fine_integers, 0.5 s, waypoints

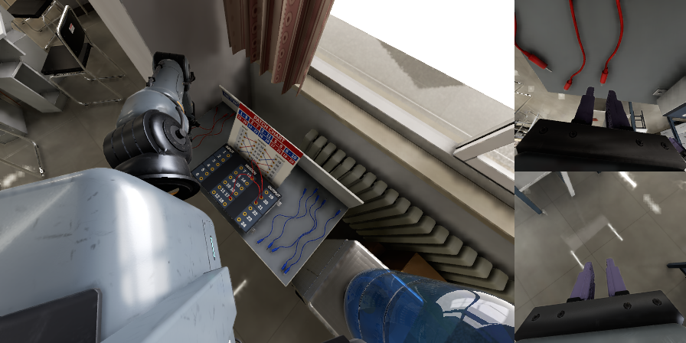R -278 34 820, -51 5 -86, -1 100 7, 24. L -105 656 859, -43 -19 -88, 41 -91 0, 23. Base. Head 74 69. Camera 175 54 1745, 10 35 -93, 96 -27 0
-27843,3363,82025,444,-26019,-849,2378,-10527,65614,85940,28914,6187,-7148,2347,0,0,0,12930,11988

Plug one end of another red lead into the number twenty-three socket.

-27819,3314,82022,443,-26020,-844,2378,-9953,65563,81708,28295,6075,-8603,2347,-13,-9,-1,12928,11989
